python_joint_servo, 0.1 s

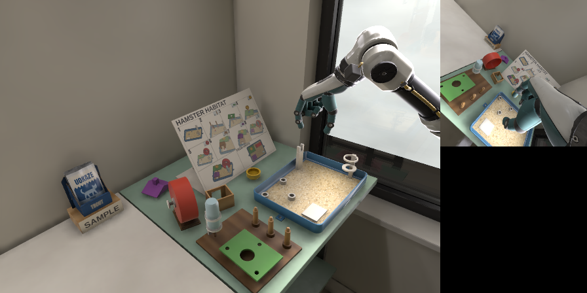R joints 31 63 119 63 -95 25, 461 -410 345, 1 1 -100, 100 2 1, 33, tips 15 14 124, 16 79 125, 6 44 75, -10 40 66, -22 39 60. Torso joints 366. Base. Camera 259 265 689, 52 -69 -50, -82 -56 -7
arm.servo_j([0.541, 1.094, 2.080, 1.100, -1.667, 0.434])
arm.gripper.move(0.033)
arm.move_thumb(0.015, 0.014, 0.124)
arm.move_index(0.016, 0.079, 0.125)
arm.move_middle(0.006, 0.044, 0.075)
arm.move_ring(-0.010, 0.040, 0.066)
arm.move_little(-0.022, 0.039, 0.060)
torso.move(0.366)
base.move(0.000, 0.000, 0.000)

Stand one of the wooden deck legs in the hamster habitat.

arm.servo_j([0.576, 0.831, 2.016, 0.883, -1.746, 0.283])
arm.gripper.move(0.017)
arm.move_thumb(0.016, 0.026, 0.123)
arm.move_index(0.017, 0.067, 0.124)
arm.move_middle(0.006, 0.044, 0.074)
arm.move_little(-0.021, 0.039, 0.059)
